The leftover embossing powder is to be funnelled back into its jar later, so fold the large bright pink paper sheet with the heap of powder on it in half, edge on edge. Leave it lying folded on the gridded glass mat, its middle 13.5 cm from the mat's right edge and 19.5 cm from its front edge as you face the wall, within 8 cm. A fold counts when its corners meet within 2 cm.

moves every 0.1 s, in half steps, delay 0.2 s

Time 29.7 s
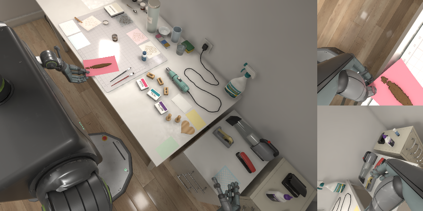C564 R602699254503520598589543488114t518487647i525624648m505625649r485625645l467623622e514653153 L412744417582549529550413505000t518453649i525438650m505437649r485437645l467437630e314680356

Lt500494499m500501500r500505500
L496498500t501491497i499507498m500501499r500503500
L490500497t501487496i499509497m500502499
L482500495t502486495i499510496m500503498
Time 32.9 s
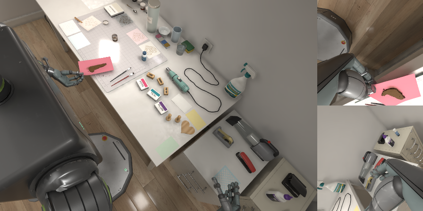C564 R602699254503520598589543488114t518487647i525624648m505625649r485625645l467623622e514653153 L404747414594504533495404526000t517451649i526438650m504440649r485443645l468441630e306671350

hold
hold
hold
hold
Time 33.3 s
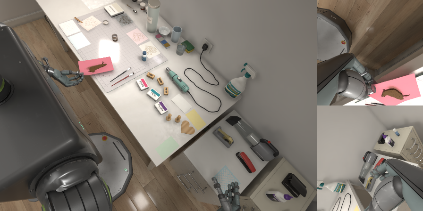C564 R602699254503520598589543488114t518487647i525624648m505625649r485625645l467623622e514653153 L404747414594504533495404526000t517451649i526438650m504440649r485443645l468441630e306671350

hold
hold
hold
hold
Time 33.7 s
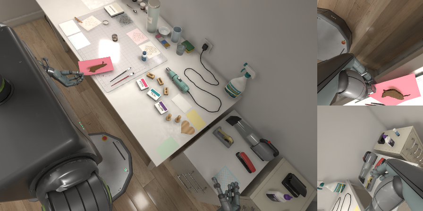C564 R602699254503520598589543488114t518487647i525624648m505625649r485625645l467623622e514653153 L404747414594504533495404526000t517451649i526438650m504440649r485443645l468441630e306671350

hold
hold
hold
hold
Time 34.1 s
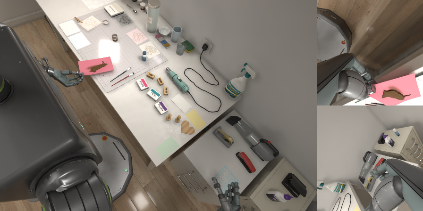C564 R602699254503520598589543488114t518487647i525624648m505625649r485625645l467623622e514653153 L404747414594504533495404526000t517451649i526438650m504440649r485443645l468441630e306671350

hold
hold
hold
Li498510497
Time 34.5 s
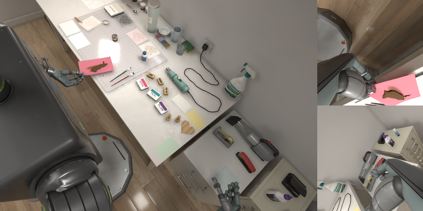C564 R602699254503520598589543488114t518487647i525624648m505625649r485625645l467623622e514653153 L404747414594504533495404526000t517451648i526438650m504440649r485443645l468441630e306671350

hold
hold
hold
hold
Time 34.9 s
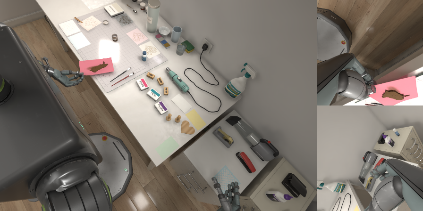C564 R602699254503520598589543488114t518487647i525624648m505625649r485625645l467623622e514653153 L404747414594504533495404526000t517452649i525439650m504441649r485443645l468441630e306671350

hold
hold
hold
hold
